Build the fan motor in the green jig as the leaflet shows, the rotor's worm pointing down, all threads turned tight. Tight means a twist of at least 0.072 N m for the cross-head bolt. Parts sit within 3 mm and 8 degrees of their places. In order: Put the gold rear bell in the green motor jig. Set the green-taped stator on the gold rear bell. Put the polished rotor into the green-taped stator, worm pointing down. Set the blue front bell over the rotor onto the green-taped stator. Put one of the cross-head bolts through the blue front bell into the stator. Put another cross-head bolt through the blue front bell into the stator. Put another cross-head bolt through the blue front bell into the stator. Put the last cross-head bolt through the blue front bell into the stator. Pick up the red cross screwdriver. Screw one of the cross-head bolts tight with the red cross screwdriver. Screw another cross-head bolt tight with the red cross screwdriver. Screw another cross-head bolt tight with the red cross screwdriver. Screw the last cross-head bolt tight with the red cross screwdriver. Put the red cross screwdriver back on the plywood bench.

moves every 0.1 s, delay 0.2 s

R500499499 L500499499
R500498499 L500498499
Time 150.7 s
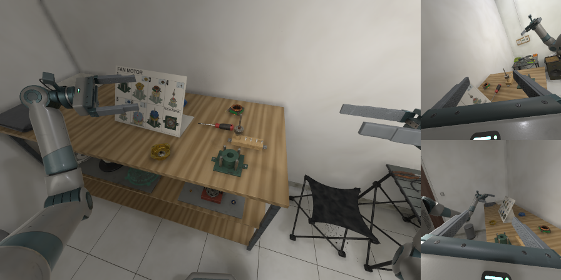C544 R580552322408507539539527588128e633624261 L438566380595507531528529408128e394620301 E502544

R500494499e500495501 L500494499e500494501
R499488499e499489501 L499488499e500488501
R499481498e499481501 L499480499e500481500
R499474498e500475501 L499474498e500475501
R500468498e502470502 L499468498e500470502
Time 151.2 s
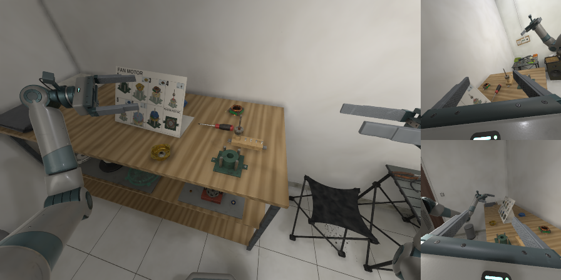C544 R580551322408507539539527588128e633623261 L438565380595507531528529408128e394620301 E502544

R500465499e503467503 L500465498e500468503
R500466499e502468502 L500466499e500468503
R500468499e500469502 L500468499e500469502
R500469499e499470501 L500469499e500470501
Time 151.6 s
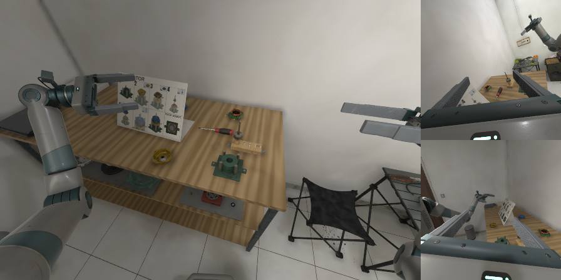C544 R579552326408507538539527588128e633624266 L436566382595507532528529409128e394621304 E502544

R499469499e499470501 L499469499e500469501
R499469499e500470501 L499468499e501469501
R499470498e499471501 L499470499e501470501
R500469498e500470501 L500469499e501470501
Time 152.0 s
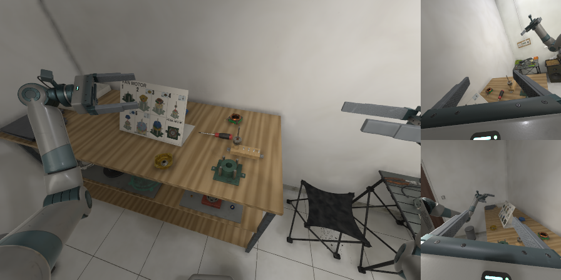C544 R580552324408507539539527588128e634625264 L438567382595507531527529408128e394622304 E502544

R500470498e499471501 L500471499e501471500
R500469499e499470501 L500470498e501470501
R500469499e499470501 L500469498e501470500
R499469499e499470501 L500469498e501469501
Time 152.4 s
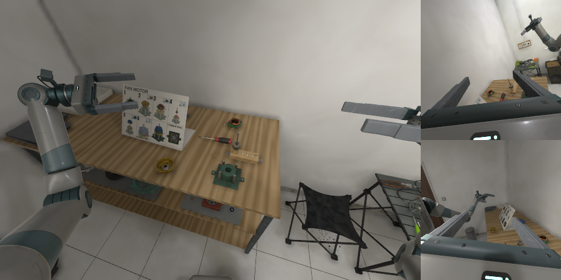C544 R576551320408507538538527588128e631623260 L433566376595507532529529409128e391620298 E502544

R499470498e499470500 L500469499e500469501
R499469498e499470501 L499469499e500469501
R500469498e499470501 L499469499e500469501
R500469499e500470501 L499468499e500469501
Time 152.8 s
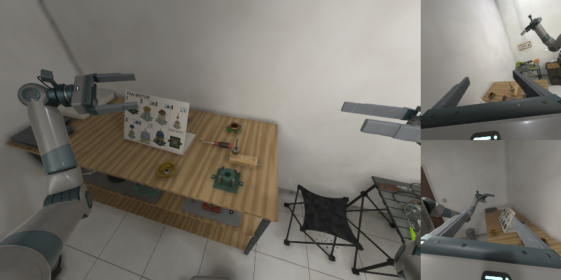C544 R579549323408507538539527588128e633621263 L436564380595507531528529408128e393618302 E502544

R500470499e500471501 L500470498e501470501
R500471499e500471501 L500470498e501471501
R499473499e498473500 L500473498e502472500
R499478498e496477498 L499478499e502475498
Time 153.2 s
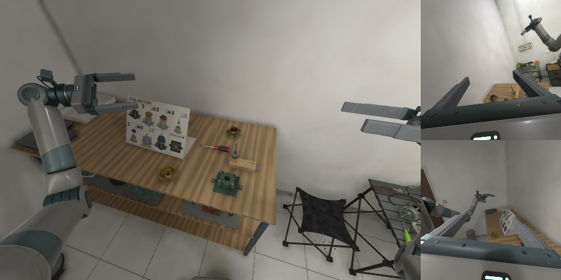C544 R579552322408507538538527588128e634624262 L436566378594507532529529409128e393620299 E502544

R499484498e496484498 L499484499e502481498
hold
hold
hold
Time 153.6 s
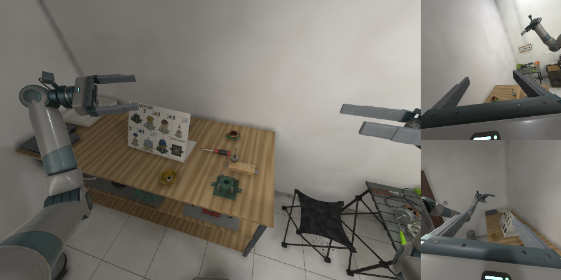C544 R578553322407507536537527589128e633625263 L435568377594507533530529409128e393621297 E502544

hold
R500498499
hold
hold
L500499498
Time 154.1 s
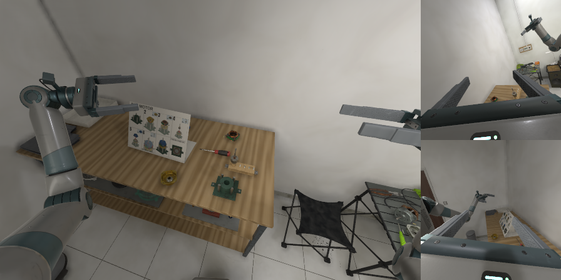C544 R578554322407507536537527589128e633626263 L435569377594507533530529409128e393622297 E502544

L501500500501500500500
L502501502502499502500
L503503506503498503500
L505505509505497505500e497498501
L506508513507496507500e496497500
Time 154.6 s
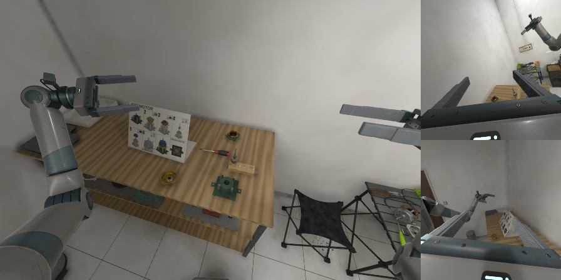C544 R578554322407507536537527589128e633626263 L435569378594508534530530410128e394622297 E502544

L508511517510496509500e494496500
L509514521512495512500e495496500
L511517524514494514500e494496500
L512521528516494517500e494496500
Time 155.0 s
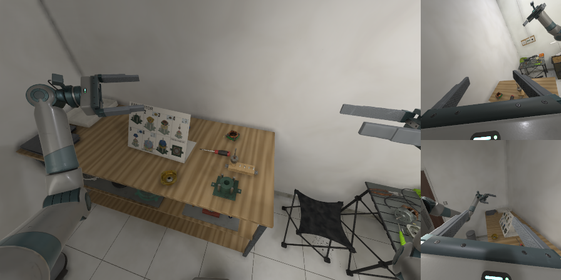C544 R578554322407507536537527589128e633626263 L437572382592512538531539413128e393621296 E502544

L512524530518494519500e493495500
L512527532521494522500e492495499
L511530533523494525500e491495498
L511534533526495529500e491495498
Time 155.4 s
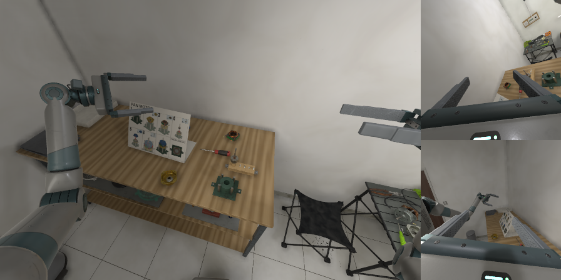C544 R578554322407507536537527589128e633626263 L440578390586521546527557423128e391620296 E502544

L509537533528496532500e490494498
L509539533530498535500e490494498
L508541532532500538500e489494497
L507542530534502541500e489493497
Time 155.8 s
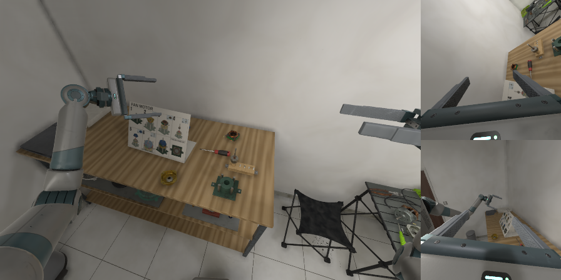C544 R578554322407507536537527589128e633626263 L444590402574533558506583445128e387618295 E502544

L506543527536505544500e488493496
L506543523537508547500e488493496
L507543519538510550500e487494495
L508543514539513552500e487494495
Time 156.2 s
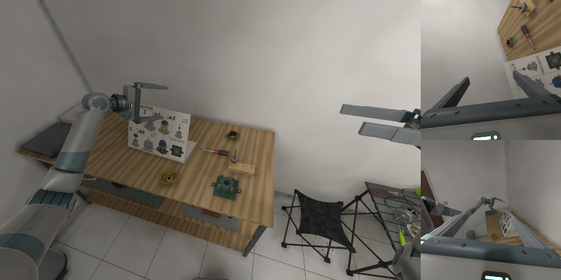C544 R578554322407507536537527589128e633626263 L446603412560541569464591478128e383617294 E502544

L510543509540516554500e487493494
L513543503540520555500e487493493
L514541498541522556500e487493493
L513537495542524556500e486492494
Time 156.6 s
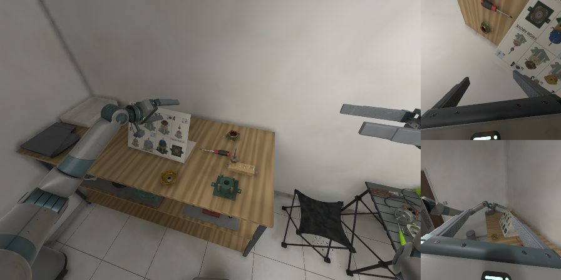C544 R578554322407507536537527589128e633626263 L448615416548541577424564513128e380615292 E502544

L509529496543524557500e486491495
L503520498545524557500
L499510500547524557500
L496503500549524557500
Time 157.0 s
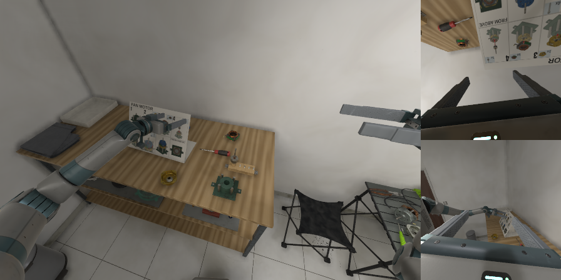C544 R578554322407507536537527589128e633626263 L452627416544533583414489550128e375612289 E502544

L496499499550524557500
L497499495550525557500
L499502490549525556500
L501506484548527555500
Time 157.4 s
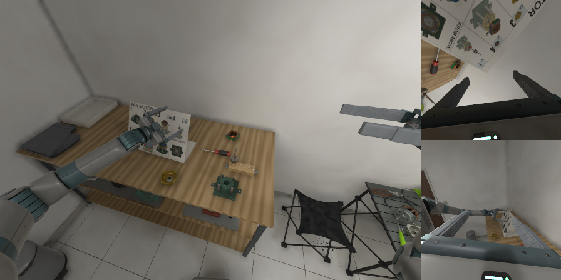C544 R578554322407507536537527589128e633626263 L451628416550519585456422544128e370608288 E502544

L503514478546528554500
L503521472544529552500e491487500
L501528468542529550500e492487500
L499534464540530547500
